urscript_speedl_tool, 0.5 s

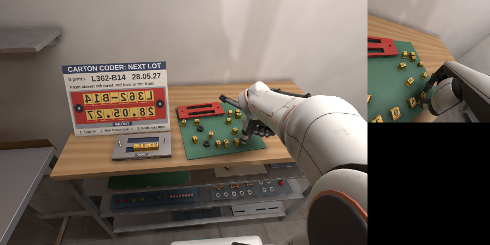R 273 554 498, -3 100 -3, 71 4 70, 9, tips 29 37 177, 30 73 175, 9 62 105, -14 57 94, -31 56 87. Base. Camera 593, 0 68 73, 100 0 0

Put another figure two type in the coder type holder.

speedl(in_tool([0.036, -0.045, -0.096, 0.02, 0.00, -0.09]), a=5)
rq_move(255)
set_thumb([0.000, 0.000, 0.000])
set_index([0.000, 0.000, 0.000])
set_middle([0.000, 0.000, 0.000])
set_ring([0.000, 0.000, 0.000])
set_little([0.000, 0.000, 0.000])
set_base([0.000, 0.000, 0.000])
